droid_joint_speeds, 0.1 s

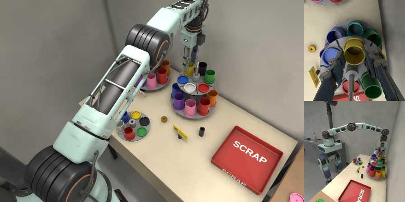R joints -22 69 7 36 -6 76 -75, 662 284 234, -1 0 -100, 98 19 -1, 41. Torso joints 445. Base. Camera 114 -249 905, 33 53 -78, 81 -58 -6

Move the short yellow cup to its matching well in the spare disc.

[-0.03, -0.37, 0.01, 0.47, 0.01, -0.10, 0.08, 0.72, 0.000, 0.000, 0.000, 0.00]
